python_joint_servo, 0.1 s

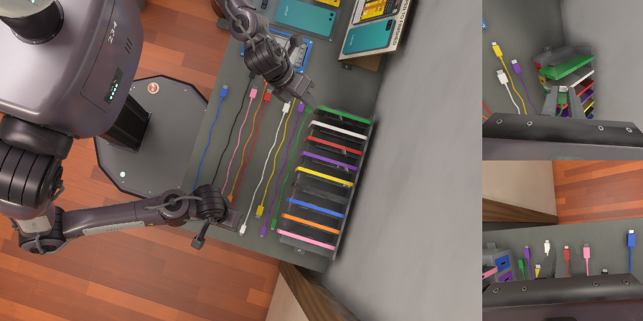R joints -13 25 -23 108 0 -80 121, 394 -222 60, 23 -20 -95, -97 -1 -23, 21. L joints 0 37 -33 115 -9 -56 132, 503 136 172, 67 -12 -73, 70 -23 68, 16. Torso joints 899. Base. Camera 429 -171 1334, -4 10 -99, 95 31 0
right.servo_j([-0.224, 0.436, -0.409, 1.881, 0.003, -1.389, 2.111])
right.gripper.move(0.021)
left.servo_j([0.006, 0.641, -0.581, 2.005, -0.152, -0.972, 2.300])
left.gripper.move(0.016)
torso.move(0.899)
base.move(0.000, 0.000, 0.000)

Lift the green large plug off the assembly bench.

right.servo_j([-0.225, 0.436, -0.408, 1.882, 0.003, -1.388, 2.111])
left.servo_j([0.075, 0.736, -0.848, 2.090, 0.328, -0.883, 2.017])
left.gripper.move(0.000)
